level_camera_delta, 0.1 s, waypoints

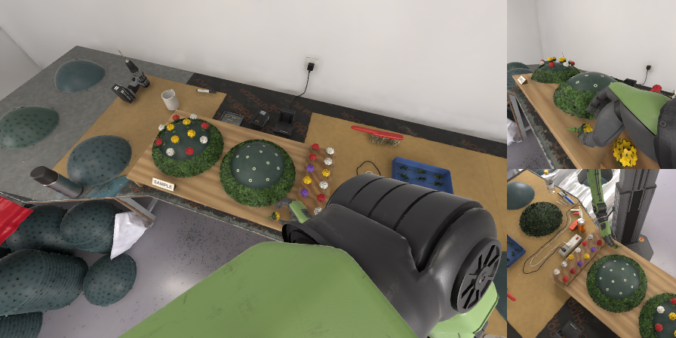R 105 782 249, -57 81 13, -13 -25 96, 42, tips 15 18 125, 24 75 126, 7 75 125, -10 40 66. Head -33 60. Camera 940, 0 87 50, 100 0 0

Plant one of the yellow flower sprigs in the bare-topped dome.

R498509501500500500501t500500500m500500500r500500500 E501500
